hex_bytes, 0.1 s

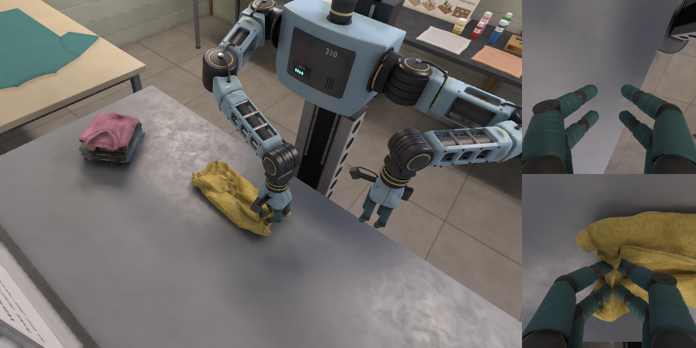R 94 747 521, 1 100 0, -77 1 64, 0, tips 18 -3 129, 19 14 131, -19 13 130, -19 -3 131. L 333 637 462, 0 100 0, 42 0 91, 27, tips 19 22 131, 19 -21 131, -19 -21 131, -19 21 131. Base. Camera 787, 6 74 67, 100 -9 0

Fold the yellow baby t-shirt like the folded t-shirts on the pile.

80081D7AF7EA7F6800FFF800800800800800800800800800800800800800800800800800800C28800800800800800800800800800800800800800800800
